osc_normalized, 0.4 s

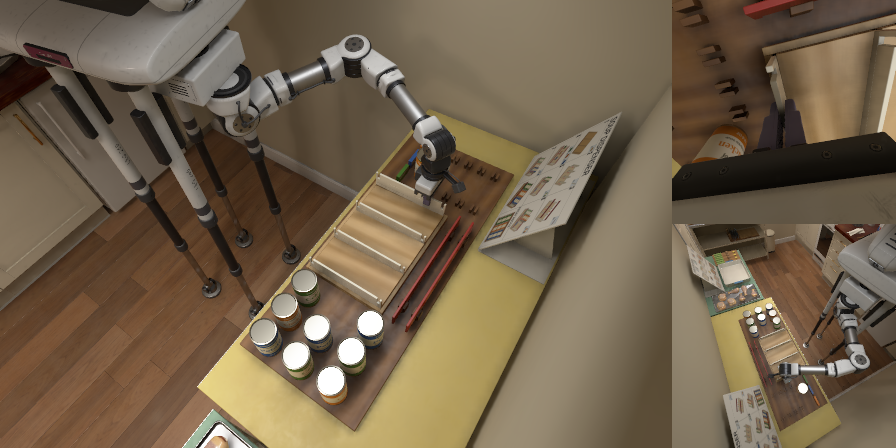R 778 82 79, 0 0 -100, -18 -98 0, 5. Base. Camera 905 -682 1093, -28 48 -83, 91 42 -6

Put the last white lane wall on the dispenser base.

[0.000, -0.001, -0.095, 0.000, 0.000, 0.000, 1.00, 0.000, 0.000, 0.000]
